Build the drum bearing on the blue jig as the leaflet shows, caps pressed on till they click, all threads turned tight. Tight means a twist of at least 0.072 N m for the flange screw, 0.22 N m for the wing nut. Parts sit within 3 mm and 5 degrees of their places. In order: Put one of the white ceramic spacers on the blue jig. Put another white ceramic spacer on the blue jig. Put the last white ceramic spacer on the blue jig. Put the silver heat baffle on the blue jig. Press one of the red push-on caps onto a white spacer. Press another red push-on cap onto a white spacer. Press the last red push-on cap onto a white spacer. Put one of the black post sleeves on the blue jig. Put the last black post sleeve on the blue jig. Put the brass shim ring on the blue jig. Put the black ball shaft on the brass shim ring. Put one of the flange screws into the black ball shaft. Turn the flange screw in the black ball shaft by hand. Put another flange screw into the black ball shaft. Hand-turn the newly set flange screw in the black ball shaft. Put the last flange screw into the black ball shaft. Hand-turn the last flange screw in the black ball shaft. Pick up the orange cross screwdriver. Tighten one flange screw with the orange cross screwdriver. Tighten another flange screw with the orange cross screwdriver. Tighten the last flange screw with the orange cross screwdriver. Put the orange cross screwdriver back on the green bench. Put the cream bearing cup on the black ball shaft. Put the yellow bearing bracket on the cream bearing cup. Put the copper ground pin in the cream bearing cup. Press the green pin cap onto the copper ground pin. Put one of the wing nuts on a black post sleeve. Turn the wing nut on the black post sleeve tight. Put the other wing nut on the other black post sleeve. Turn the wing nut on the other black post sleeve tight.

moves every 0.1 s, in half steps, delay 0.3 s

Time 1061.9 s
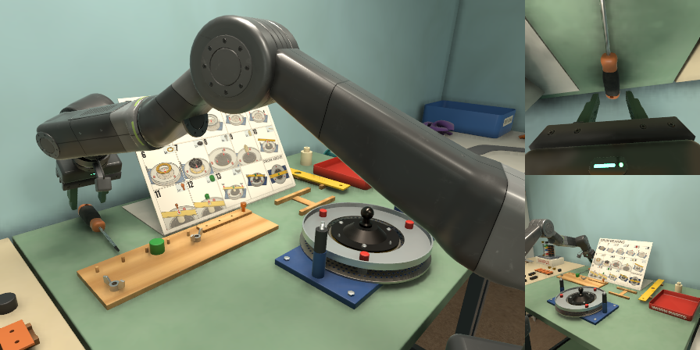C521 R409589431468587538424500435048e498510356

hold
R503498496
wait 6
R502516498500502500500
R502534498500504500500
R502540498
R502534498
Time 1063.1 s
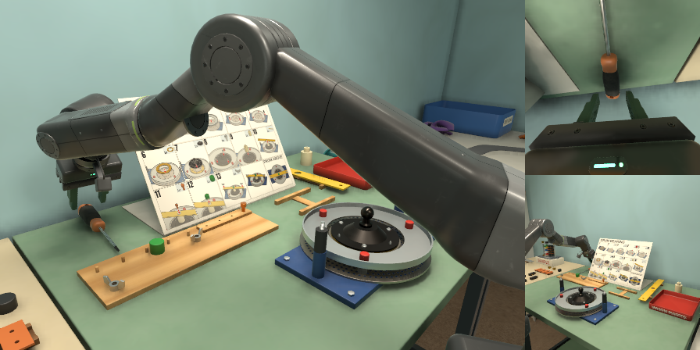C521 R409589431468587538424500435048e498510356

R502522498
R500508498502500500460
R500502498500500500460
R502500498500500500460
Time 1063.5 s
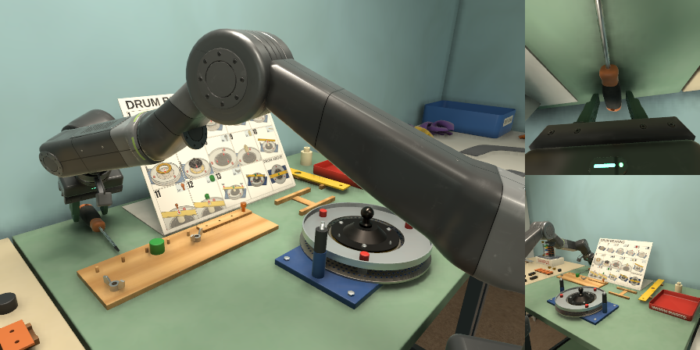C521 R409597431469587538423500437048e497514356

R502498498500500502462
R503492496
R505470493500500500500
R512444482
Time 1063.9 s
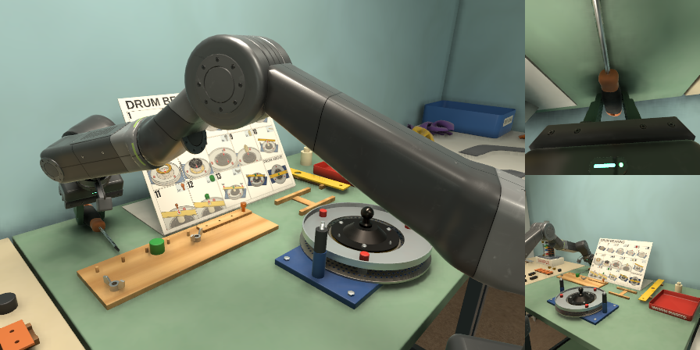C521 R409599431469587539423500437033e496515356

R531432453
R553438427
R570454410
R580474403
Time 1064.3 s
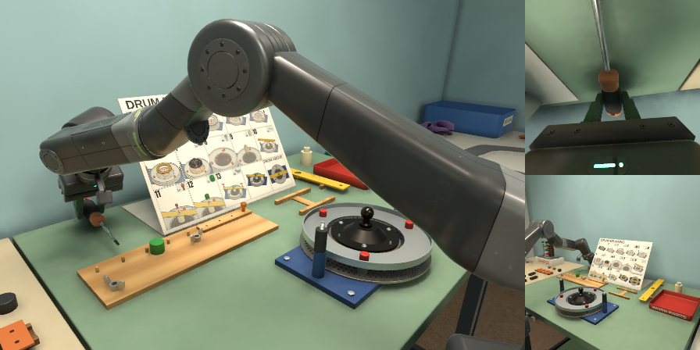C521 R410593429468587539423500437032e498509355

R588486405500508498500
R593492408500518498500
R600498413498540500500
R607504421498560500500
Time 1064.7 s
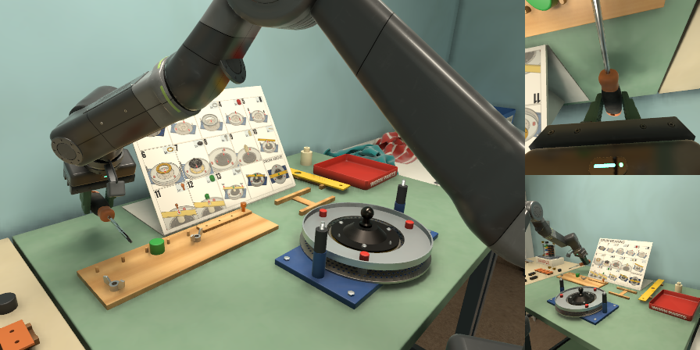C521 R424583411468586539423500437032e509486344

R612508426500574498500
R617510431500582498500
R620516436500580500500
R620524439500572500500
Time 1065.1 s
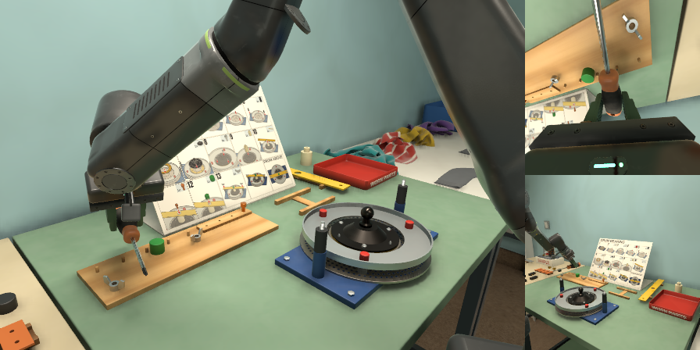C521 R446583393480587546408500461032e518472333

R611536450500550498500
R593542461498530498500
R562544475498514500500
R531540488
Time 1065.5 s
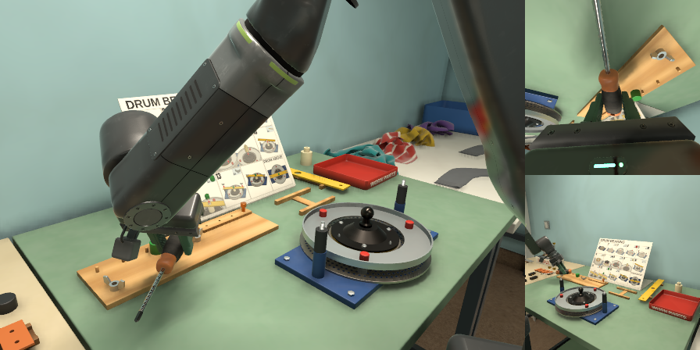C521 R471587378508586550401499517032e522467325

R513530494
R504518499
R502508498
hold
